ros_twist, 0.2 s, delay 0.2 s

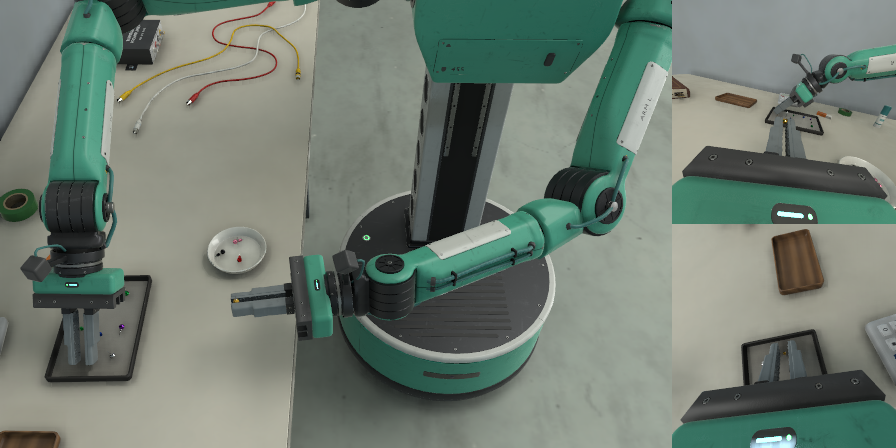R 614 -635 28, 64 0 -77, 0 -100 0, 13. L 570 -412 94, 16 -99 0, -99 -16 0, 6. Camera 1078 -270 830, -67 -1 -75, -2 100 0

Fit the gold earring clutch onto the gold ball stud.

right_twist: {linear: {x: 0.005, y: 0.005, z: -0.015}, angular: {x: -0.04, y: 0.00, z: 0.00}}
right_gripper: {position: 0.013}
left_twist: {linear: {x: 0.000, y: 0.000, z: 0.000}, angular: {x: 0.00, y: 0.00, z: 0.00}}
left_gripper: {position: 0.000}
